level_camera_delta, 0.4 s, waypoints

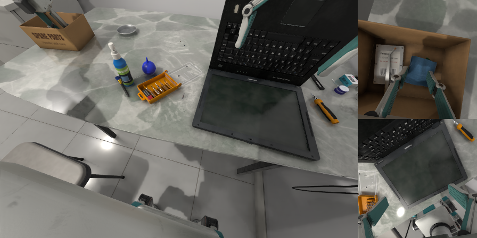R 198 148 229, 1 100 0, 81 0 -58, 144. L -523 291 625, 5 97 25, 98 0 -19, 50. Camera 322, 0 87 50, 100 0 0

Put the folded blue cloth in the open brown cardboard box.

R500500500500500500501 L503499500500500500500
